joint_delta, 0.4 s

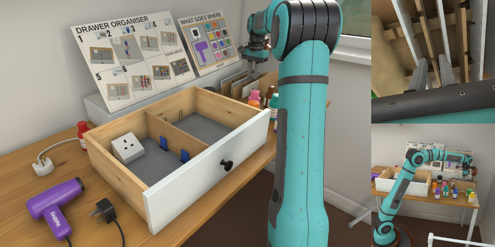R joints 22 23 80 0 77 40, 825 -312 80, 0 0 -100, 89 46 0, 22. Base. Camera -120 281 500, 82 -22 -53, -29 -96 -4

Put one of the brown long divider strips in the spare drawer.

R500504521499476500478
